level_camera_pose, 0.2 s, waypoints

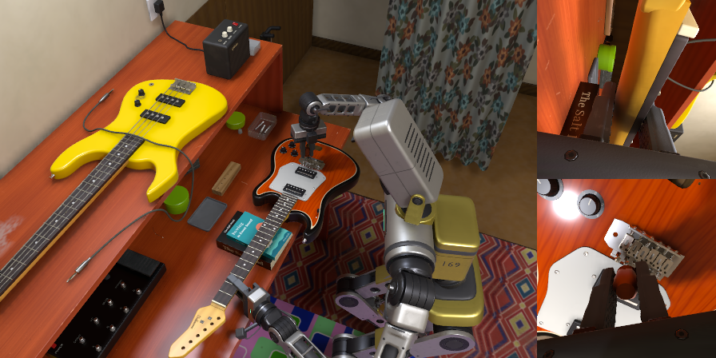R 98 1260 1297, -3 100 -5, 96 4 27, 20. L -140 1283 800, -68 1 73, 3 -100 5, 22. Base. Camera 1368, -2 73 68, 100 3 0
R524815574497600495596504527020 L465821450432501573503400505022 B500500500

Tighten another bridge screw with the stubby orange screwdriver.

R525816574498600495597501475010 L465822450432501573503400505000
